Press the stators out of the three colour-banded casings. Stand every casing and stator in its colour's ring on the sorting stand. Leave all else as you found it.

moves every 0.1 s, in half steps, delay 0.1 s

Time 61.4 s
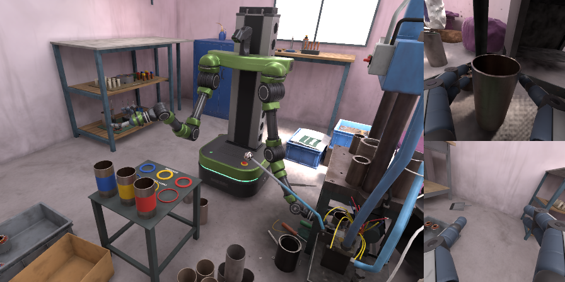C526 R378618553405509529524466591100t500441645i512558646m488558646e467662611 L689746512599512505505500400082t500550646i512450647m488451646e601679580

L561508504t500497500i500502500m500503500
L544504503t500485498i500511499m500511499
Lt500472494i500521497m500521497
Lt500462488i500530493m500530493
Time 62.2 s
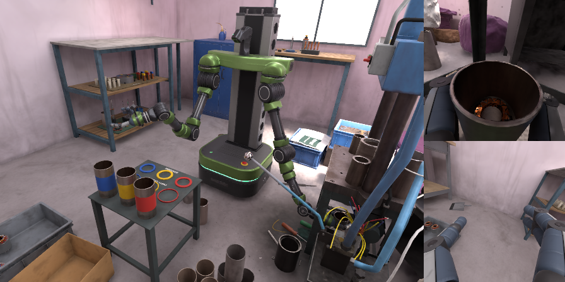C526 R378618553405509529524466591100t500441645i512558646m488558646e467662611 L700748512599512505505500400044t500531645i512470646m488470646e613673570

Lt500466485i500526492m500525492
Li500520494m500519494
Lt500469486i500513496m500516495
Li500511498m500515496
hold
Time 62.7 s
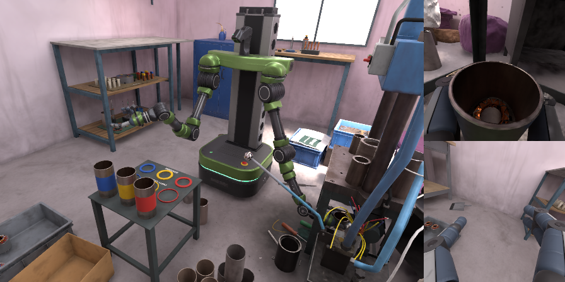C526 R378618553405509529524466591100t500441645i512558646m488558646e467662611 L700748512599512505505500400029t500526644i512481642m488480643e613673570

hold
L500496500
L502490499
L503480501
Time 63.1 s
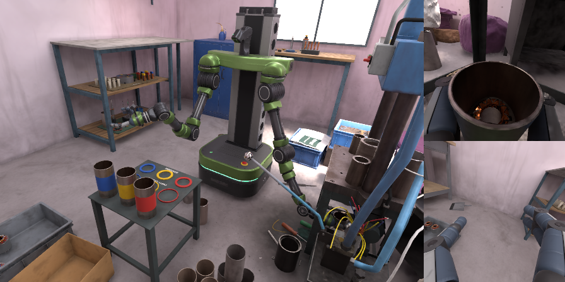C526 R378618553405509529524466591100t500441645i512558646m488558646e467662611 L699748512599512505505500400029t500526643i512480643m488480643e612673571

L503464501
L503432501499498498500
L498396504498496497500t500470487i500515496m500517495
L482376523494486490500
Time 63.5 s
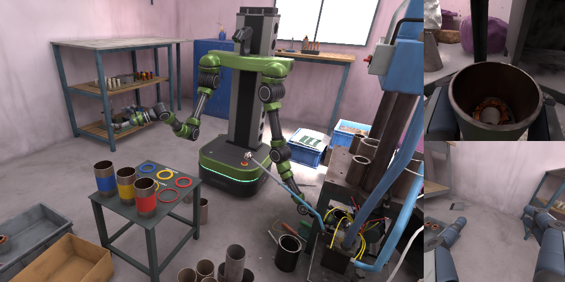C526 R379618553405509529524466591100t500441645i512558646m488558646e467662611 L700745513599511505505500400029t500526643i512480643m488479643e608677577

L464378548488474481500
L449386565487462475500
L438398574489454474500
L422412572492448479500
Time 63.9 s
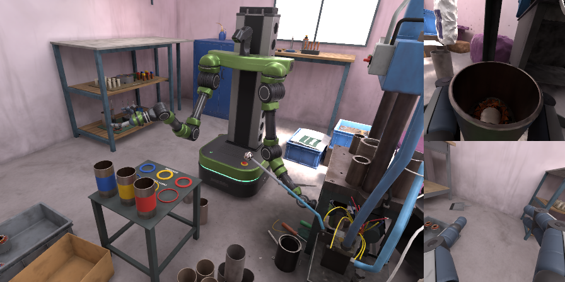C526 R378618553405509529524466591100t500441645i512558646m488558646e467662611 L695727519599502516516495401029t500526643i512481642m488480643e597681589

L407424563492448484500
L390442538495454492500
L376458514496464498500
L372478483498480504500
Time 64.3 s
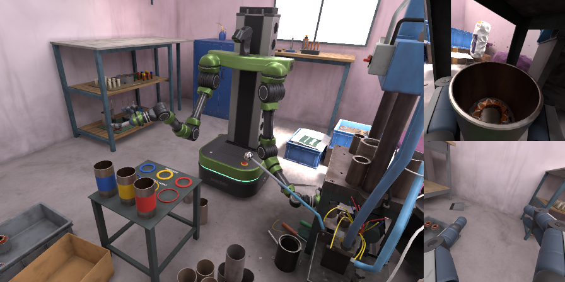C526 R378618553405509529524466591100t500441645i512558646m488558646e467662611 L682716530591493541540488409028t500526643i512481642m488480643e593682593

L375494458498494508500
L381510438499508510500
L387520425500520512500
L393528419500530514500
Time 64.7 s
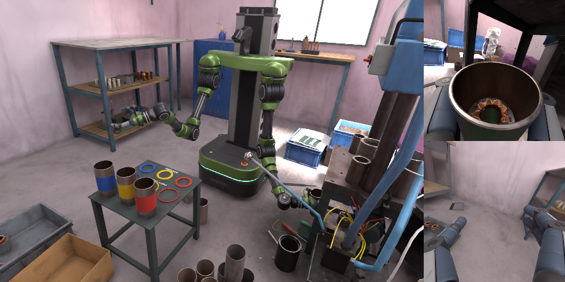C526 R378618553405509529524466591100t500441645i512558646m488558646e467662611 L662715527588494547547490412028t500526643i512481642m488480643e590682592

L396534416500536514500
L399540417501540516500
L398546420501542516500
L398552424502544518500
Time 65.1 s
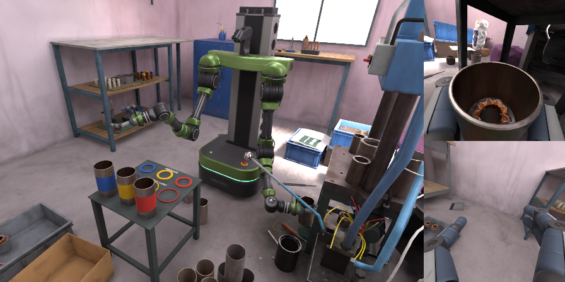C526 R378618553405509529524466591100t500441645i512558646m488558646e467662611 L645722514595499531531494405028t500526643i512481642m488480643e588681589

L400556430504546518500
L411552440504542518500
L424548451504536518500
L449546468501524513500
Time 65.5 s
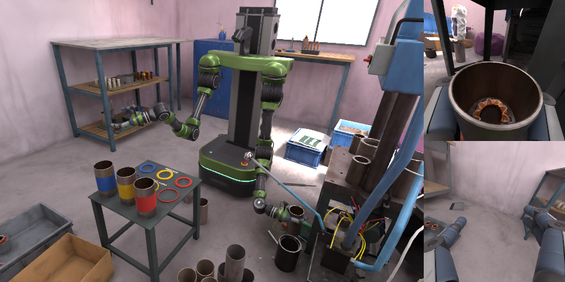C526 R378618553405509529524466591100t500441645i512558646m488558646e467662611 L629732503599506508508499400028t500526643i512481642m488480643e585681587

L472548482
L489548493500506507500
L498542497
L498532497
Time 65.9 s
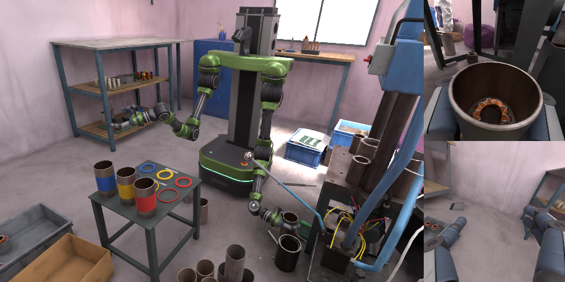C526 R378618553405509529524466591100t500441645i512558646m488558646e467662611 L623741499600510498498500400028t500526643i512481642m488480643e583680582

L499524498
L499518498
L499516498t500477491i500511498m500512497
Lt500492498i500504499m500504499
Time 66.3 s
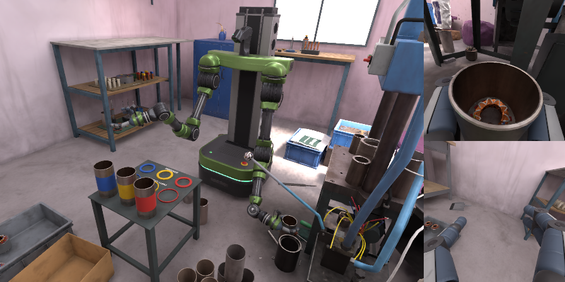C526 R378618553405509529524466591100t500441645i512558646m488558646e467662611 L623746499599510498498500400028t500526643i512481642m488480643e581678576

Lt500501500i500499500m500499500
L500502500t500502500i500498500m500498500
Lt500502500i500497500m500497500
L498502501t500502500i500497500m500497500
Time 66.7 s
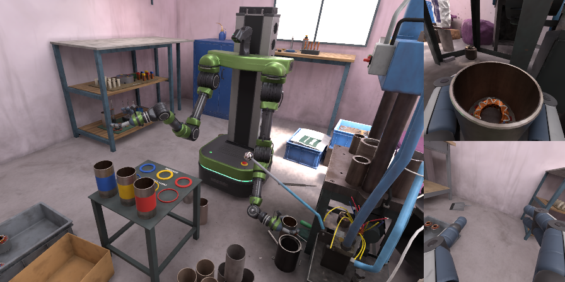C526 R378618553405509529524466591100t500441645i512558646m488558646e467662612 L623747498599511498498500400034t500530644i512478643m488477643e581678574

Lt500512501i500484503m500484502
Lt500524500i500471503m500472502
Lt500522501i500465502m500466501
Lt500513500i500470499m500474500
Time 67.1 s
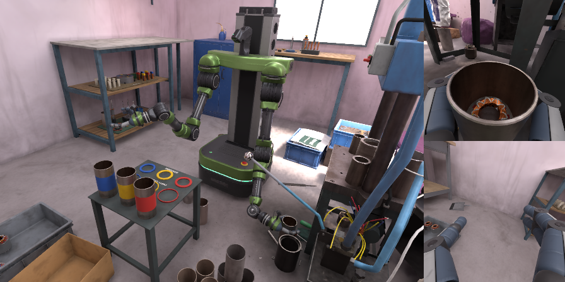C526 R378618553405509529524466591100t500441645i512558646m488558646e467662612 L623747498599512497497499400059t500540645i512464645m488464645e581678575

Li500483498m500493500
Li500502500m500504500
Li500510502m500507501
hold
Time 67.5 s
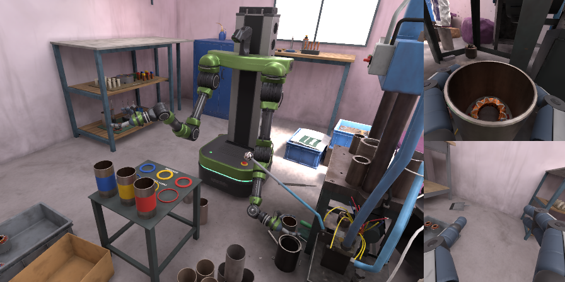C526 R378618553405509529524466591100t500441645i512558646m488558646e467662612 L623748498599512498498500400095t500553645i512437645m488443646e581678575

Li500506501
Li500503500
hold
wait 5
R519488481486498497500 L494496501t500508500i500492500m500493500
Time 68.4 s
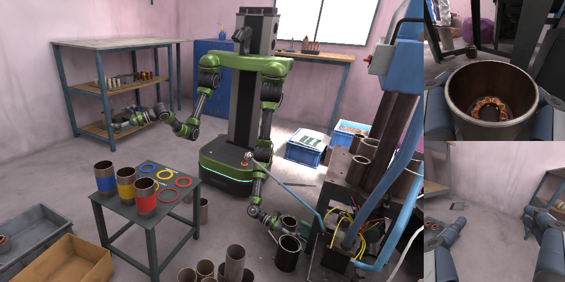C526 R378618553405509529524466591100t500441645i512558646m488558646e467662611 L623748498599512498498500400088t500553645i512448647m488448647e581678575

R534478464476498492500 L487496501t500509500i500491500m500491500
R537476461473498491500 L477494500
R528480469479498492500 L465494501m500496500
R529482468479498492500 L446490501
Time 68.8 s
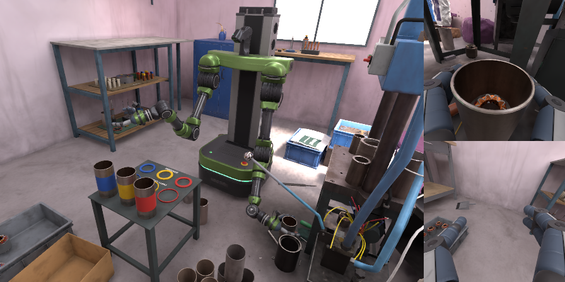C526 R382616548405515527522475594100t500441645i512558646m488558646e468660608 L620747499599512498498500400104t500561645i512440647m488440647e581678575

R535478462473498491500 L423484501t500498500i500502500m500503500
R533480465477498493500 L392474501t500492501i500505501m500505501
L369462502497496502500t500498500i500502500m500503500
L380456500483486515500t500491501i500506501m500506501
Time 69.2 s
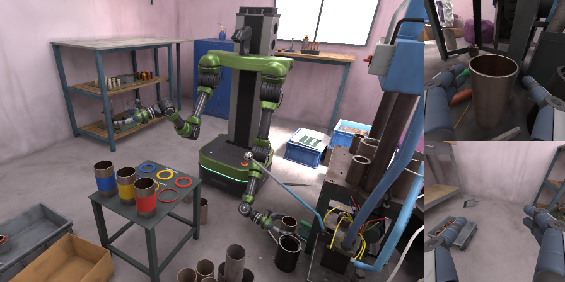C526 R387613543405522523521486597100t500441645i512558646m488558646e469658604 L608745499599512498498500400099t500558646i512442647m488442647e577677575

L405456498468472532500t500502500i500500499m500500499
L435462498457462544500i500499500
L453470496452458551500
L462474496448458553500
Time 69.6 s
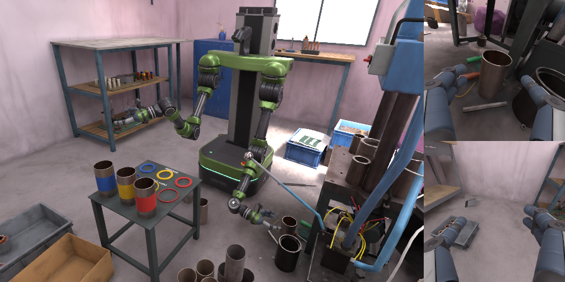C526 R388613542405523523520488597100t500441645i512558646m488558646e469657604 L592739499595529508513484402097t500558646i512443647m488443647e571676574

L465478496448460553500m500499500
L462480496447460552500
L460480497447460552500
L456478494448460553500
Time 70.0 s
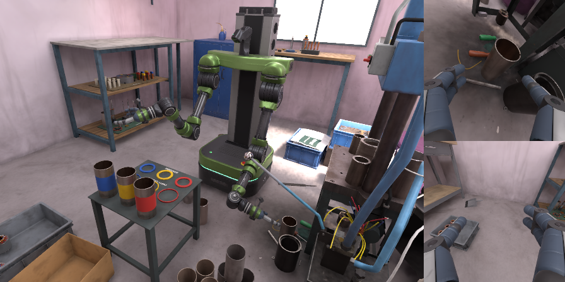C526 R388613542405523523520488597100t500441645i512558646m488558646e469657604 L586737499579559515541467415100t500559646i512442647m488442646e572677575

L455476493447462554500
L453472492447462554500
L451470493446462553500
L448466492446462553500
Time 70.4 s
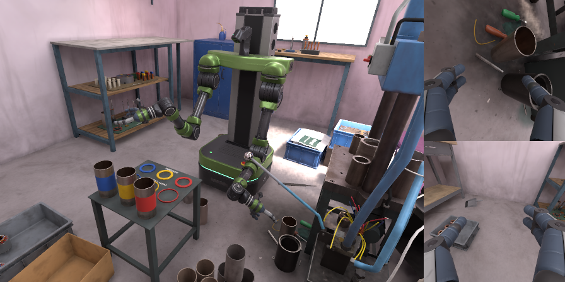C526 R388613542405522523520488597100t500441645i512558646m488558646e469657604 L578734498554584508568462438100t500559646i512442647m488442646e575678579

L446462493447462552500
L445454494448462553500
L444448497448462553500
L442442498447462554500
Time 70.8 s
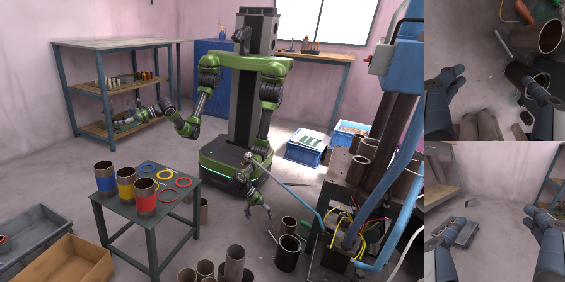C526 R388613542405522523520488597100t500441645i512558646m488558646e469657604 L569728496527596490589471465100t500559646i512442647m488442646e577680583

L442438501448462553500
L442432501448462553500
L442426506450462555500
L443418507450460555500
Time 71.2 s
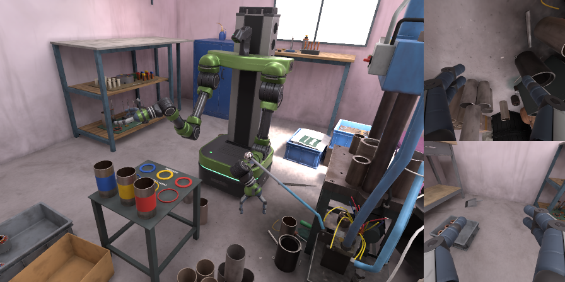C526 R388613542405522523520488597100t500441645i512558646m488558646e469657604 L559718496503594466599494490100t500559646i512442647m488442646e580681590

L446412508451460557500
L446406508452460556500
L448402507453460557500
L449396508454458559500
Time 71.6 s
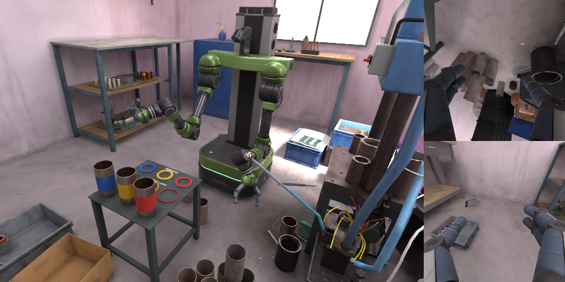C526 R388613542405522523520488597100t500441645i512558646m488558646e469657604 L549704496486579441596525510100t500559646i512442647m488442646e583682596

L451390509454458559500
L453386508455458561500
L457380506455460561500
L458376505458460561500
